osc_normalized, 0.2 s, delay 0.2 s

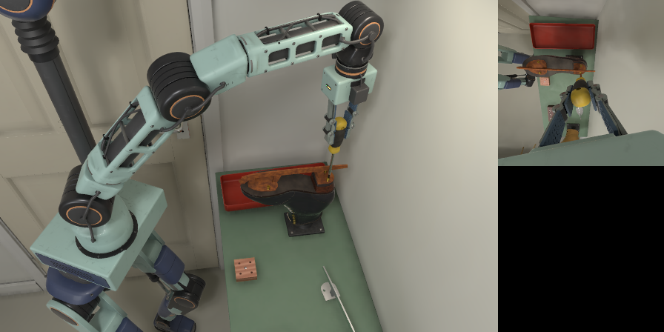R 501 341 1201, 2 1 -100, 70 71 2, 32. Base. Camera 542 -382 1891, -22 61 -76, 94 34 0

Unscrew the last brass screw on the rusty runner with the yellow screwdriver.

[0.002, 0.001, -0.025, 0.005, 0.002, -0.176, 1.00, 0.000, 0.000, 0.000]
